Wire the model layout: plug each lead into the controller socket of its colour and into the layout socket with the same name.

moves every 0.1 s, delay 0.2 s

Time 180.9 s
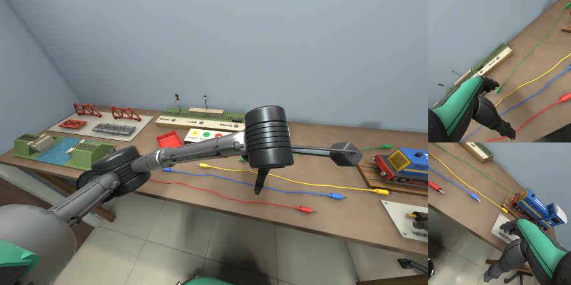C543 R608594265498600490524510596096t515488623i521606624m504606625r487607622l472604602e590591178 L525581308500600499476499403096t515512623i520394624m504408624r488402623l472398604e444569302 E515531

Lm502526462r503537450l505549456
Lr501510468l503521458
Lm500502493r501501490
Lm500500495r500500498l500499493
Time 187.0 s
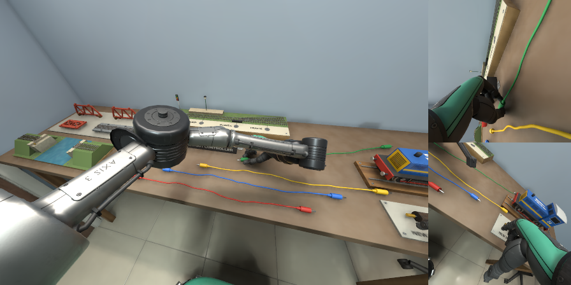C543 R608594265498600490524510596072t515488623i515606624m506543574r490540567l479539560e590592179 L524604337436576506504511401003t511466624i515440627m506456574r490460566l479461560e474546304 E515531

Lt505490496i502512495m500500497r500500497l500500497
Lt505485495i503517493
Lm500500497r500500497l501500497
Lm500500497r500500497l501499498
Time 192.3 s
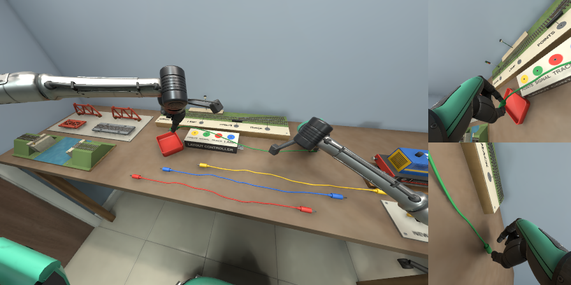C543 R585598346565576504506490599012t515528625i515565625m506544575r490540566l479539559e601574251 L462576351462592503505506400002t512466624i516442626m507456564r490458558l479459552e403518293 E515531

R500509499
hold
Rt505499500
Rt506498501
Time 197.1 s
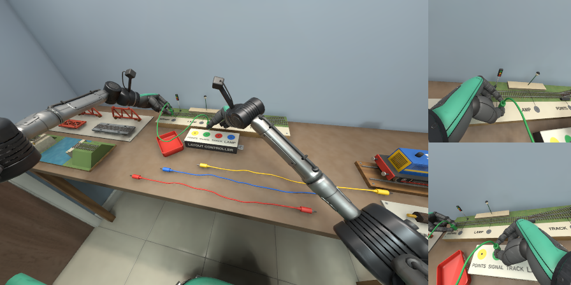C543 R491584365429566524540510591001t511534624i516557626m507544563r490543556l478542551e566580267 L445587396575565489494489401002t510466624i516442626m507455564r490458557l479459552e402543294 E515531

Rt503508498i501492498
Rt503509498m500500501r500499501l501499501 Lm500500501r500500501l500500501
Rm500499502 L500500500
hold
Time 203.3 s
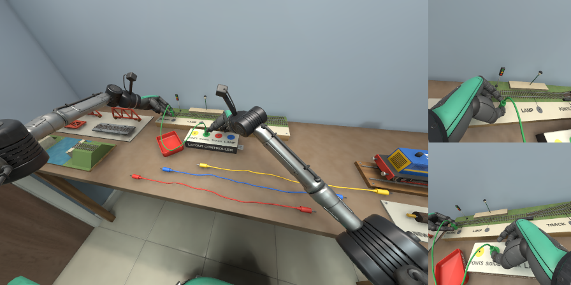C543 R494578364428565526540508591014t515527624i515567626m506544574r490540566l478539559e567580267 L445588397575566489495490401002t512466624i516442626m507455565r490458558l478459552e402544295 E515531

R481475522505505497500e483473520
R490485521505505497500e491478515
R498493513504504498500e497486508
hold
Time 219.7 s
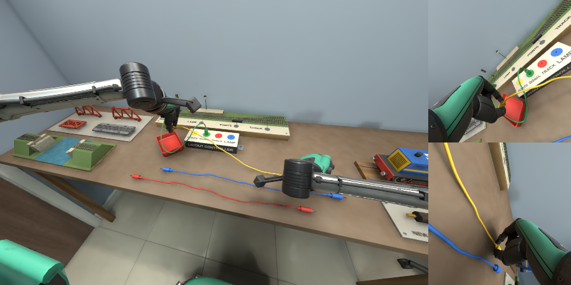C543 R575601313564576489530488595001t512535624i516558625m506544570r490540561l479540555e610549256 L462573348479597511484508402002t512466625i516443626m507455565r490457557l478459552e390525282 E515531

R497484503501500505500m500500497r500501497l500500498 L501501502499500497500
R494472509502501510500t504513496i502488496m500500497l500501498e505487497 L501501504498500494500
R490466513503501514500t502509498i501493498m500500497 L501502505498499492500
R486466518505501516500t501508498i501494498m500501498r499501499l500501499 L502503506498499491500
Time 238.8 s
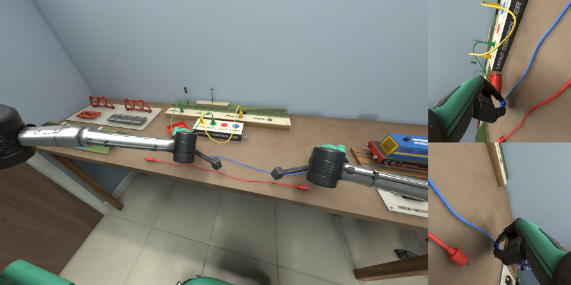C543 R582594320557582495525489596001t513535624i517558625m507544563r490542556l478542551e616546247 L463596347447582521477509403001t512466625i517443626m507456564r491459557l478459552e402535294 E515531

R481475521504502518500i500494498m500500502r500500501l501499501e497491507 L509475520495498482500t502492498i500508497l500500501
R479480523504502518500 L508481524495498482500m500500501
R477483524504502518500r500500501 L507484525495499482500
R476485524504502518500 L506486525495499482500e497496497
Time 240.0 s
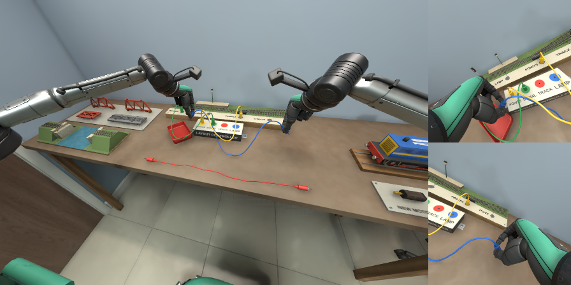C543 R550571349479597511538498592002t512535624i516559625m507545565r490542558l478541553e607546259 L475575377523597497489500401002t512467624i516443626m507456564r490458556l478459551e400533293 E515531

R477488523504502518500e489506510 L506489526496498482500t502491498i501507498
R477488523505502518500t502507498i501494498e488507510 L506489526496498482500i501508498m500500501r500500501l501500501
R476488523505502519500t502508498i501493498e488508510 L506490525496498482500t503489497i502509497
R475491524505502519500t502510497i502491497 L507492526495498482500t502491498i501509497l501500500
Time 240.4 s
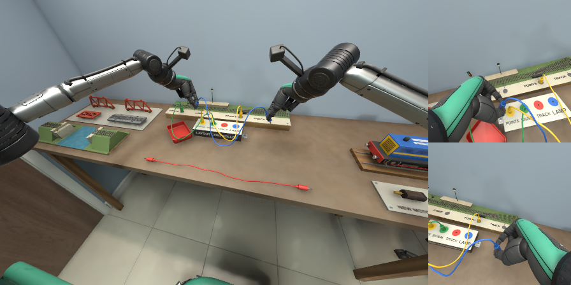C543 R540566358457589516540503592002t512534624i516558626m507545564r490542557l478541552e603548263 L479571387545589492491496400003t511467625i516443626m507455563r490457556l478459551e405535297 E515531

R475496525505502518500t502511497i502490497 L508499527495498483500
R474510525504502517500t502513496i502488496m500500499r499501499 L509510528496498483500i501508498l500500501
R475524524504502515500t502514495i501487495l500501499 L509523527496498484500i501508497l500500501
R479536519503502510500t502515495i501486495 L507536522497498489500t503489497i502510497e530519510
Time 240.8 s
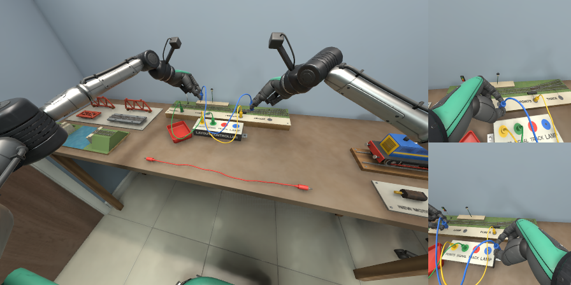C543 R527566370434572522541509591002t512535624i517558626m507545563r490543556l478541552e596552268 L483571400568572488492491401003t511467625i516443626m507455564r490457557l478459552e414540302 E515531

R484541513502501505500t503515495 L506542516498499494500t503488496i502511495r500500499l500500499e529518507
R489536508501501503500 L503536510t503486496i502513496m500500499
R493527505 L502527506500499499500t503485495i502514494
R497513502t503513496i502488495 L501512503t503483495i502515494
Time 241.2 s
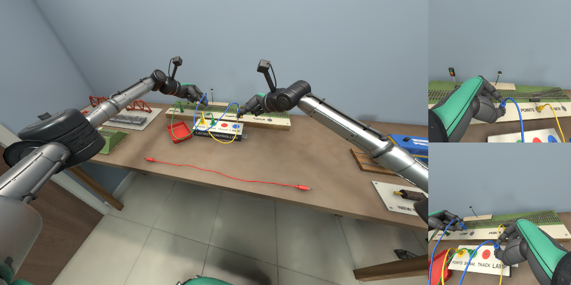C543 R520581376429566525541510591001t511535624i516558625m507545563r489543556l478542551e589561269 L486586406574566486492488401002t511467625i516444626m507455564r490457556l478459551e427548306 E515531

Rt503508498i501492497 Lt503488497i502511496
Rt503507498i501494498r500500501l501500501 Lt502492498i501507498
Rm500500501l501499501 L500500500t503491498m500501501
Li501507498r500500501l501500501
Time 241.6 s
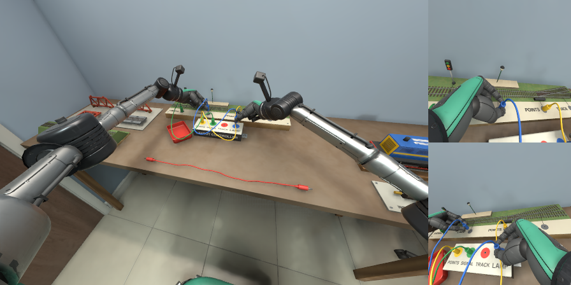C543 R520583376429566525541510590002t512535624i516558625m507545563r489543556l478542551e588563269 L486588406575565487493489401003t511467625i516444626m507455563r490457556l478459551e429549306 E515531

Rm500500502r500499501
hold
hold
L500499499501500499500
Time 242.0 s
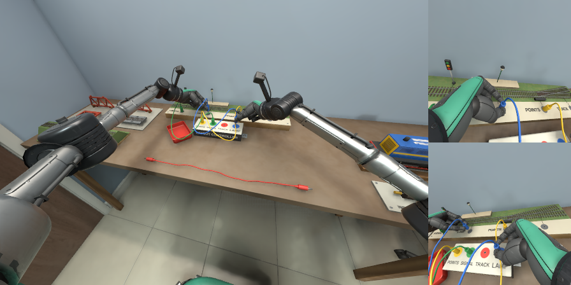C543 R520583376429566525541510590002t512534624i516558625m507545565r490542558l478541552e588563269 L486588406575565487493489401002t511467625i516443626m507456564r490457557l479459552e429549306 E515531

L499499499503500498500
L498501498503500498500
L498502499502500498500
L500503499
L501505499501500500500
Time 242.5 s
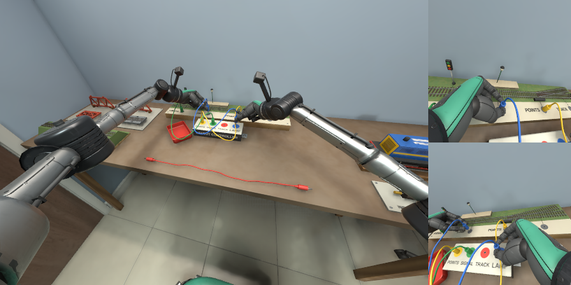C543 R520583376429566525541510590002t512534624i516558625m507545565r490542558l478541552e588563269 L486589406576564489492492401002t511467625i516443626m507456564r490457557l479459552e427551305 E515531

L500506499
L500505500
hold
Lt501491497i501509497m499500501
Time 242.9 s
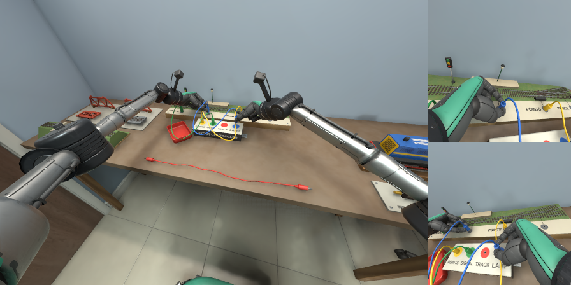C543 R520583376429566525541510590002t512534624i516558625m507545565r490542558l478541552e588563269 L486591406576564490492493401002t512467625i516443626m507456564r490457557l479459552e427552305 E515531

Lt501489497i502510497
Lt501488496i502512496m500500499r500500499
Lt502485495i502514494
L500504499t504472489i504526487m500499500r500501500
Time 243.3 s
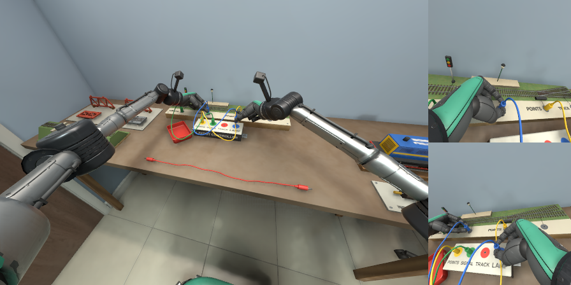C543 R520583376429566525541510590002t512534624i516558625m507545565r490542558l478541552e588563269 L486591406576564490492493401002t511467625i516444626m506456565r490457557l479459552e427552305 E515531

L500507499t507458478i508538476m500500501
L499509499t509453472i509541471m500499500r499500500
L500510499t510453472m500500499r500499499l500500499
L500511499r500499499
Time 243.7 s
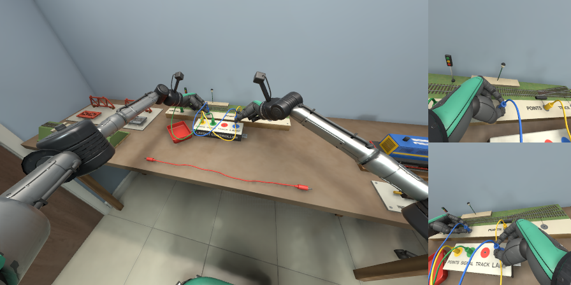C543 R520583377429566525541510590002t512534624i516558625m507545565r490542558l478541552e588563269 L486592406576564490492494401000t509465624i517446625m507455564r490458557l479459552e427553305 E515531

Rt501507498l500500501 L500512500t512455474m500500499
L500514500i509542470
L501514500
L501515500
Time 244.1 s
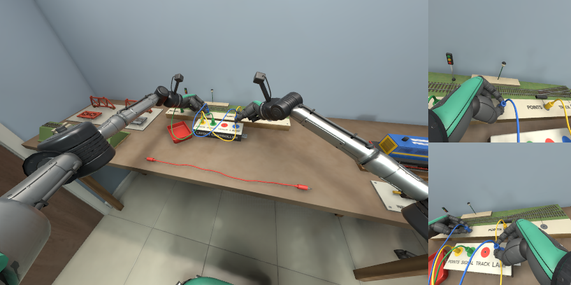C543 R520583377429566525541510590002t512534624i516558625m507545565r490542558l478541552e588563270 L485593406577563491493494400000t509463623i517445625m507455563r490457556l478459551e427554305 E515531

L502515500
hold
hold
hold
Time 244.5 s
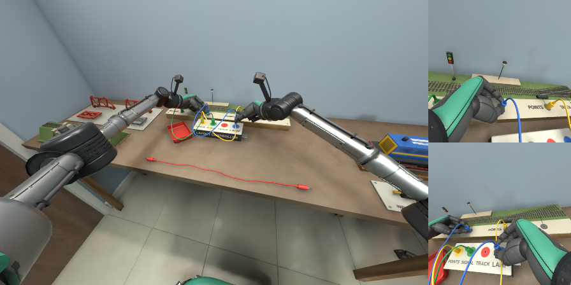C543 R520583377429566525541510590002t511534624i516558625m507545565r490542558l478541553e588563270 L485594406577563490493494400000t511463623i517443625m507455563r490457556l478459551e428554305 E515531

hold
L501504499
L501499499
hold
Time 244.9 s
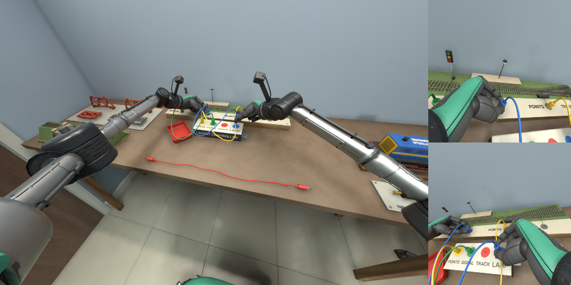C543 R520583377429566525541510590002t511534624i516558625m507545565r490542558l478541553e588563270 L485594406577563490493494400000t511462623i517443625m507455563r490457556l478459551e427554305 E515531

L501499500
hold
Lt512459475i510545469r500500499l500499500
L501500500
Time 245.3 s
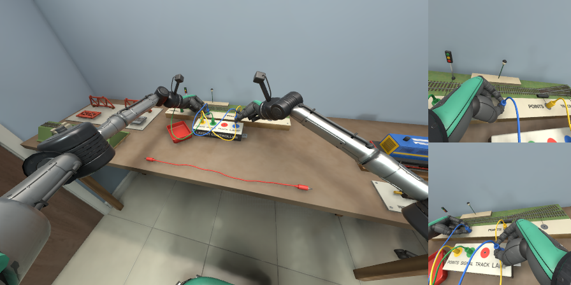C543 R520583376429566525541510590002t511534624i516558625m507545565r490542558l478541553e588563269 L485594406576564490492493401000t510462623i516442626m507455563r490457556l478459551e427554305 E515531

R500501500501500500500
R500502499502500500500
R500503499502500500500
R500504499502500500500
R500505499
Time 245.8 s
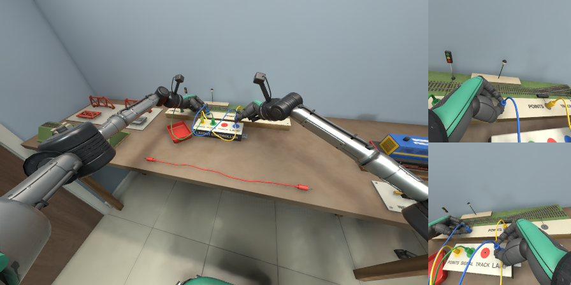C543 R520584376429565526541508591002t511534624i516558625m507545565r490542558l478541553e589564268 L486594406576564490492493401000t510462623i516442626m507455563r490457556l478458551e427554305 E515531

R500505499
R500505500
R500504500
hold
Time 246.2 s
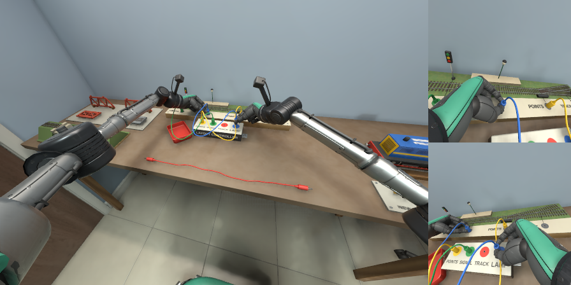C543 R520586376429565527541507591002t511534624i516558625m507545565r490542558l478541553e589565268 L486594406576564490492493401000t510462623i516442626m507455563r490457556l478458551e427554305 E515531

Rt502508498i501493498
Rt502510497i502491497m500500499l501500499
Rt502512496i502488496r500501499
R500504500t503523491i503478490m499500500r500501500l501500500
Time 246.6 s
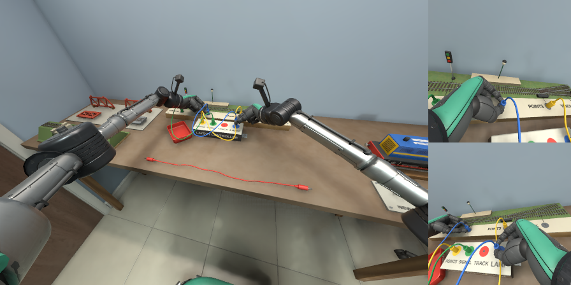C543 R520586376429565527541507591002t512535624i516558625m507545565r490542558l478541553e588565268 L486594406576564490492493401000t510462623i516442626m507455563r490457556l478458551e427554305 E515531

R500508499t506536482i506466480
R500510499t508545474i506459471
R500510500i503460472m500500499r500500499l500501499
R500511500t511543474r500500498
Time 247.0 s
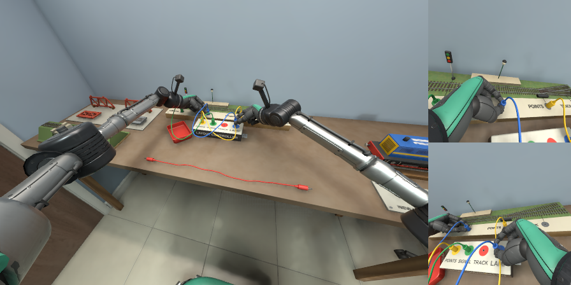C543 R520587376429565527541507591000t510537623i519556625m506545565r490543558l479541552e589566268 L486594406576564490492493401000t510461623i516442626m507455563r490457556l478458551e427554305 E515531

R500513500i508460472m501500498
R500515500
R499514500
R499513500
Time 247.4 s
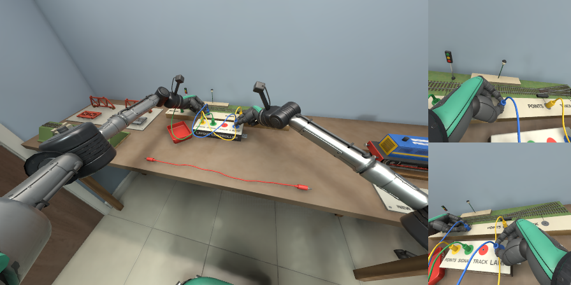C543 R520589376428564528541507591000t510538623i517558625m507545563r490543556l478542551e588567267 L486594406576564490493493401000t510461623i516442626m507455563r490457556l478458551e427554305 E515531

R499514500 Lt512461476i510546467
R499514500
hold
hold
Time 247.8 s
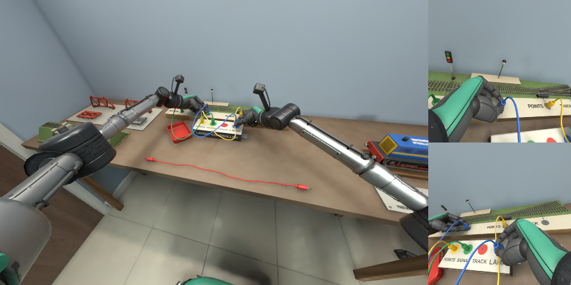C543 R520589376428564528541506591000t511538623i517558625m507545563r490543556l478542551e588567267 L486594406576564490493493400000t510461623i516441626m507455563r490457556l478458551e427554305 E515531

R499505500t506527487i504472486
R500497500t501505499i501495499
R499495500t500499500i500501500
R499493500t500499500i499501500
R499492501t501499499i500501499
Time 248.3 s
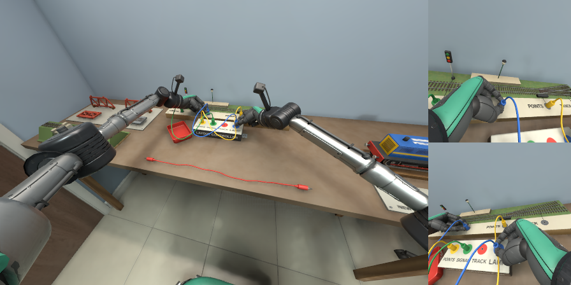C543 R521588375429565527542507591000t510537623i517560626m507545563r490543556l478542551e589566267 L486594405576564490492493401000t510461623i517442625m507455563r490457556l478458551e427554305 E515531

R499492503t501498499i500501499
L500500500
R500498501t501498500
Rt501497501i499500500m500499504r500498502l500499501
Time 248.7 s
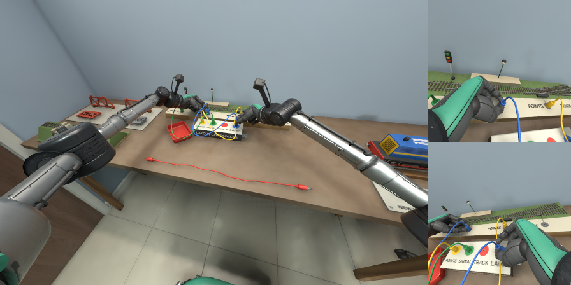C543 R520585376429565527541507591003t511535622i517561625m507545563r490543556l478542551e588565268 L486594405576564490492493401000t510461622i516442625m507455563r490457556l478458551e427554305 E515531

Rt502497502i499500501m500499506r500499504l501498505
Rt503498502m499500507l500499503
R501499499i499500500m499500503r500499506l501498503
R502497499t502502500i500497500m499500506r500499506l500499505 Lt513461477i510546468
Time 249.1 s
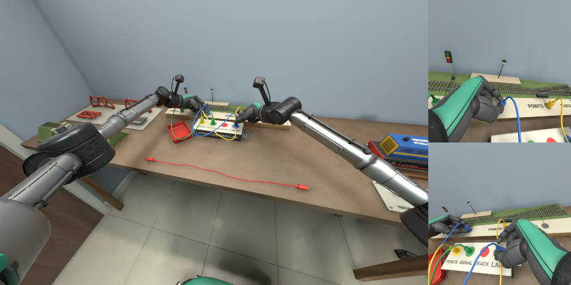C543 R520585376429565527541507591006t513532624i516562625m507543567r490541559l479540554e588565268 L486594405576564490492493401000t510461622i516442625m507455563r490457556l478458551e427554305 E515531

Rt501506500i500495500m500500505r500499505
R500498500
Ri500494500
Rt500504500i501495500
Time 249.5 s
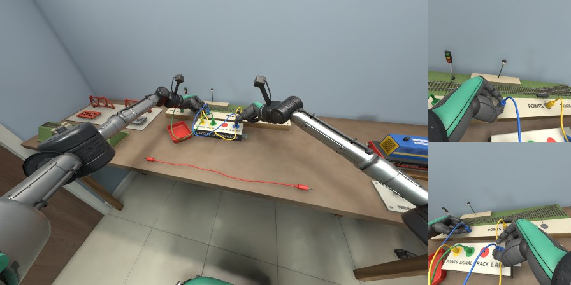C543 R520584376429565527541507591002t515535624i516559626m506544574r490540566l478539559e589565268 L486594405576564490492493401000t510461623i516442625m507455563r490457556l478458551e427554305 E515531

Rt500504500i501494500
Rt500501499i500497499
Rt500507498i501492497m500500498r500500499l501500499
Rt501509497i502490497m500500497r500500497l501500497
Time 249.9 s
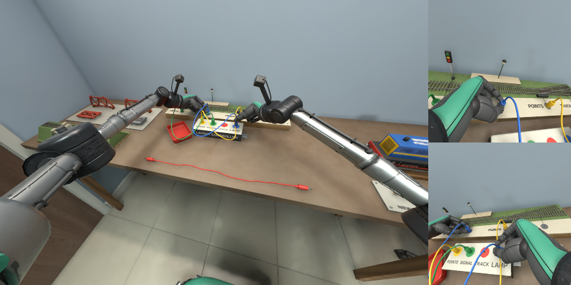C543 R520584376429565527541507591000t515537625i516555626m506544574r490540566l478539560e588565268 L486594405576564490492493401000t510461623i516442625m507455563r490457556l478458551e427554305 E515531

Rm500500497
Rm500500497r500500497l501500497
Ri501491497m500500497r500500497l500500498
Rt500508498i500492497m500500497l500500498
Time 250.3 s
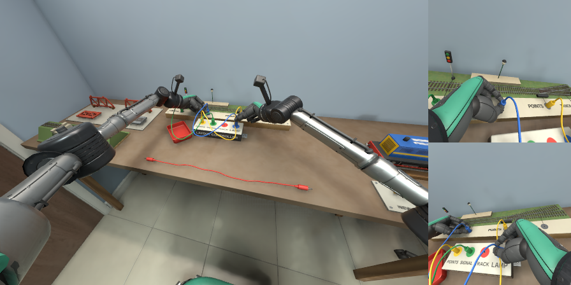C543 R520584376429565527541507591000t515538625i517553626m506544569r490540561l479539555e588565268 L486594405576564490492493401000t510461623i516442625m507455563r490457556l478458551e427554305 E515531

R500501500t500506498i500494498m500500497r500501498l500501498
R500504500l500501499
R500507500
R500510500m500500501
R500513499 Lt512467483i509542474m500500499l500500499
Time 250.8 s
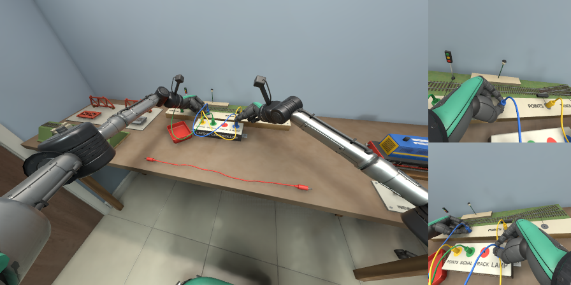C543 R520585376429565528541507591000t515537625i516553626m506544567r490541560l479540554e588565268 L486594406576564490492493401000t510461623i516441625m507455563r490457556l478458551e427554305 E515531

R500514499t499508498i501492498 Lt512474488i507536480m500499498r499499498
R501515499t499509498m500500499r500501499 Lt511481493i505529487
R501517499t499510497i501491497m500500498l500500499 Lm500500499r500499499
R500518499i501492497r500501498l500501499 Lt511475489i506532483m500501500r500500501
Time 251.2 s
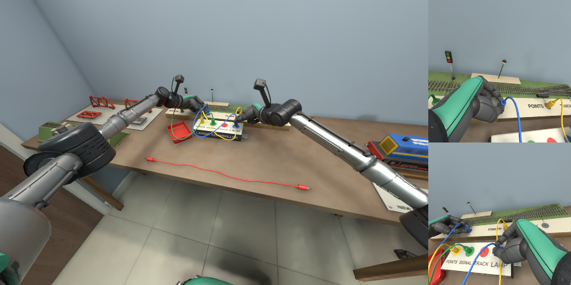C543 R520586377428564528541506591000t517535625i517551626m506544567r490541560l478540554e588566268 L485594406576564490493494400000t511463623i516442626m507454561r489457554l477458550e427554305 E515531

R500519498t499513496i501492497m500500498l500501499 Lt511470486i507536480m500501501
R500520498t499514496i501492497 Lt512466482i509539476l501500501
Rm500501499l501500499 Lt512462479i509542472
R499521497 Lt513459475i511545467
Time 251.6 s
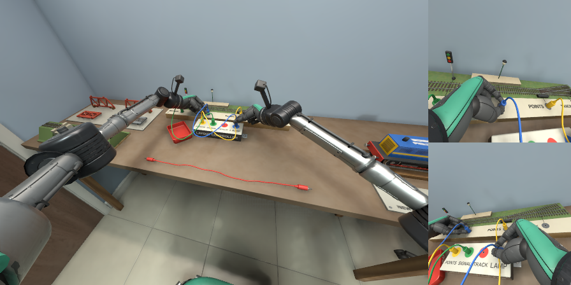C543 R521587377428563529541505591000t517534626i517549625m506544565r490542558l478541553e588567267 L485594406576564490493494400000t511462623i516442626m507455562r490457555l478458550e427554305 E515531

hold
R499522497 Lt513460476
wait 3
R499524497
R499525498
R499526498
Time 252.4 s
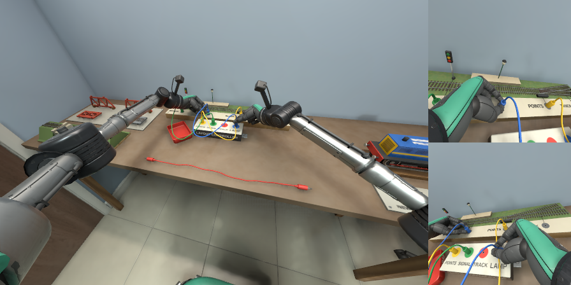C543 R521587377428563529541505591000t518533626i517549625m506545565r490542558l479541552e588567268 L486594406576564490493494400000t510461623i516441626m507455562r490457556l478458551e427554305 E515531

hold
R499527497 Lt513462478i511547467
R500527498
hold
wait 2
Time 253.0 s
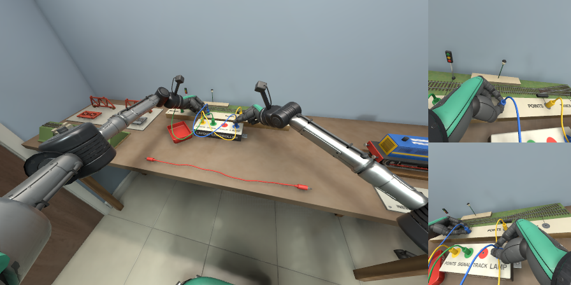C543 R521587378428562529541505591000t518533626i517548624m506545565r490542558l479541552e588567268 L486594406576564490493494400000t510460623i516441626m507455562r490457556l478458551e427554305 E515531

L500502502
hold
R499527498
hold
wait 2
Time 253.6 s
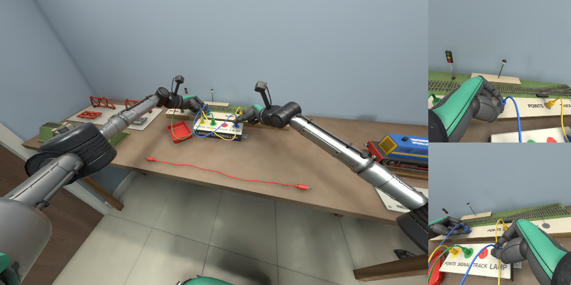C543 R521587378428562529541505591000t518533626i517548624m506545565r490542558l479541552e588567268 L485594406576564490492494400000t510460623i516441626m507455562r490457556l478458551e427554306 E515531

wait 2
R499512498t497516496 L501501502t509472487i507537480
R499498499t497511497i500501500m500499502r500500502l501500501 L501499502t503491497i502512496
R499496499t497501498i498511501m500499506r500500504l501499504 L501499501t500500499i500499500
R500496498t498495499i497519502m500499508r500499503l500499503 L499498500t500500499i499497500
R509489496t499493499i498516499m500500506r500497504l500497504 L491490500t500500499i499497500
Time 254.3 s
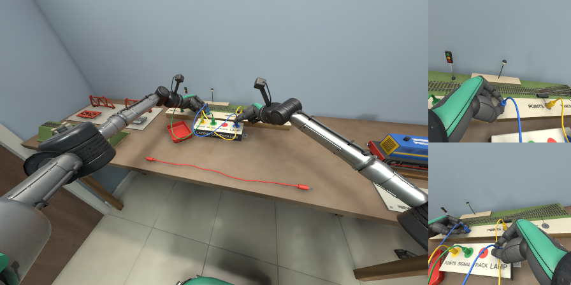C543 R520585376429565527541507591000t516534625i516554626m506544569r490542561l479540555e588566268 L486593405576564490492493401001t510463623i516440626m507455562r490457556l478458551e427554304 E515531

R517480493i499510499m500500502r500498504l500498503 L481480502t501501500i500498500
R522469488499499497500i500502499m500500502r500500504 L474470500501500502500t502507501i500494500m500500502r500501502l500501501
R521461484498499494500m500500501r500500502e521478495 L472462496501501505500t503508502i499496500m500500504r500502504l501502503
R515454481497499490500r500501501l500501501e517472499 L475455490502501509500t503507501m500501508r500504505l501502506
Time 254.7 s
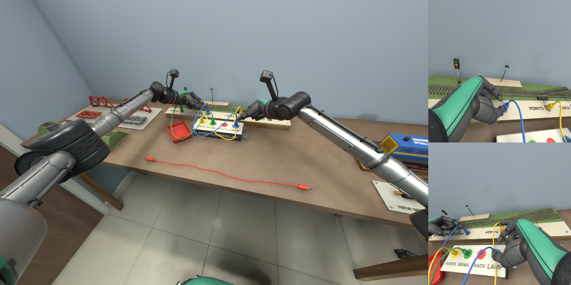C543 R526578374430566527541507591013t515528624i515567625m506544573r490540565l479538558e592563266 L479586406576565490492494400004t510465623i516437626m507455563r490457556l478458551e422551304 E515531

R510455478496499487500e511470502 L480455484503501513500t503504501m500501504r500502506l500501504
R507463477496498484500e507472503 L483462479504501515500m500503505r500500504
R507474477495498483500t500501500l500500501e505474503 L484472477504502517500m500501504r500499503l500500502
R507486477495498482500 L485483476504502518500t501500500r500500502
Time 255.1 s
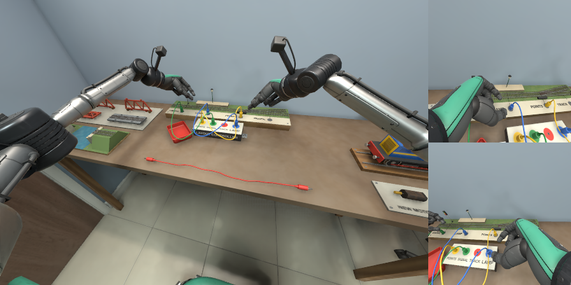C543 R532561365442578523541503591013t515527624i515566625m506544574r490540566l479539559e598552266 L469568400563577493492497400012t514472624i515434626m507457569r490460563l478460556e410540300 E515531

R508492478495498482500 L487491476504502518500r500500502
R509499478494498482500 L488498476504502518500m499499502r500500502l501500501
R508503478494498482500 L489502475504502517500
R508506478495498482500 L489505475504501517500l500500501e484492486
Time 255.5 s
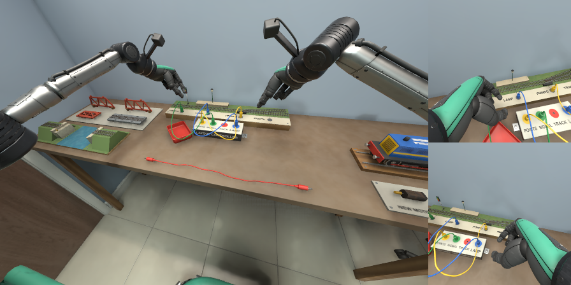C543 R537557354467593515540499592012t515528624i515566625m506544574r490541566l479539560e600544266 L462564389538592497490501401012t515472624i515434626m506457573r490460566l479460558e400535293 E515531

R508508479495498482500 L489507475504501518500l500501501
R508508479495498482500 L490506475505502518500
R508509478495498482500 L491508475504502518500
R508509478495498482500 L490509475504502518500
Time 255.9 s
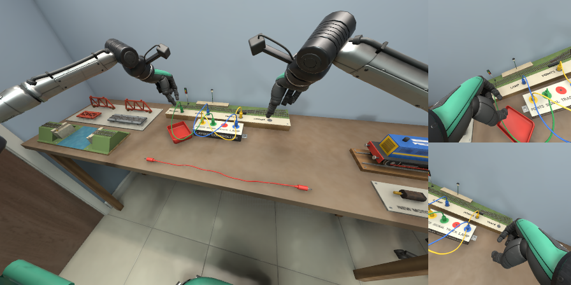C543 R542561345492599508537495593012t515528624i515566625m506544574r490541566l479539560e600540266 L457567379513599504487505401012t515472624i515434626m506457574r490460566l478461559e394533288 E515531

R508510479495498482500 L490509474504502518500
R508510479495498482500 L490508474504501518500
R508510478495499482500e498491502 L490508475504501518500
R508510478495499482500e498490502 L489509475504501518500
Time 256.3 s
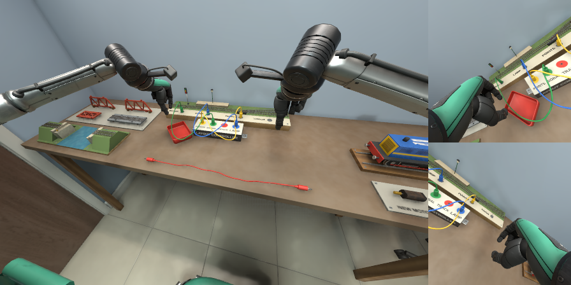C543 R546564337515599503533493594012t515528624i515566625m506544574r490541566l479539560e600538266 L452571369490599509484507402012t515472624i515434626m506457574r490460566l478461559e390533283 E515531

R508510478495498482500e497487502 L489510474504502518500
R508512477494498483500e499481500 L489511474504502517500
R509515476494498483500e497477500 L489513473504501517500
R510519474495499482500e495476501 L487519471504501518500
